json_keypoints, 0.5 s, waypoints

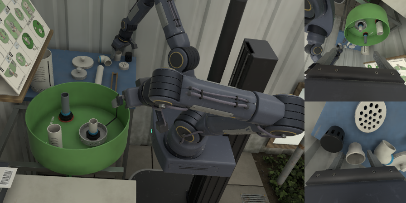R 366 -588 811, 24 -19 -95, 63 78 0, 68. L 274 271 1182, 26 -63 -73, 93 38 0, 110. Base. Camera 307 965 1749, -9 -77 -63, -99 1 13
{"right": {"points": [336.9, -564.9, 925.3, 338.5, -622.4, 811.0, 393.9, -553.4, 811.3]}, "left": {"points": [242.9, 346.5, 1269.9, 333.9, 295.2, 1182.1, 213.5, 246.1, 1182.3]}, "base": [0.0, 0.0, 0.000]}

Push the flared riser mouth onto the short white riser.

{"right": {"points": [337.8, -563.3, 924.6, 339.4, -620.7, 810.4, 394.7, -551.8, 810.7]}, "left": {"points": [242.9, 347.1, 1269.7, 333.9, 295.7, 1182.0, 213.5, 246.6, 1182.1]}, "base": [-0.6, -0.2, 0.000]}
